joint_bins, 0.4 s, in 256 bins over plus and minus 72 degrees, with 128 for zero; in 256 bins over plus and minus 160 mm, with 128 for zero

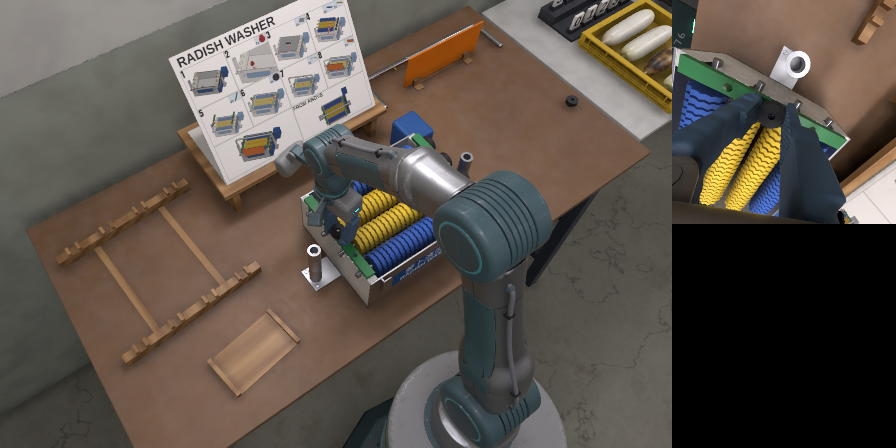R joints -10 12 114 0 54 79, 472 77 147, -1 0 -100, 93 36 -1, 29. Torso joints 72. Base. Camera -78 342 1172, 46 -23 -86, -44 -90 0

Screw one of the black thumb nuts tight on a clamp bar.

129 128 128 128 128 146 70 128 128 128 128
